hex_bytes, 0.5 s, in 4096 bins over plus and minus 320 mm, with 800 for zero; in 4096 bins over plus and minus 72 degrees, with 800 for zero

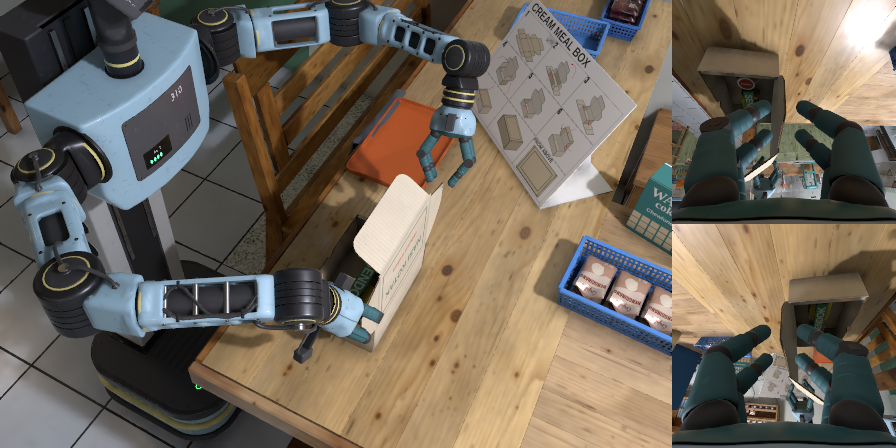R 39 925 598, 38 83 41, -79 6 61, 26, tips 18 -21 131, 19 21 131, -19 21 131, -19 -21 131. L 212 925 915, -14 84 -53, 94 -6 -33, 25, tips 19 20 131, 19 -21 131, -19 -21 131, -19 21 131. Base. Camera 1139, 1 76 65, 100 -1 0

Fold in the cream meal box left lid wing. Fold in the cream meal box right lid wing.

8018088C47F3803808E9580082B8008007DE8008007DD8008008278007FB7F88CD8138047F6F008007CC8008008228008008278008007D1800800800800
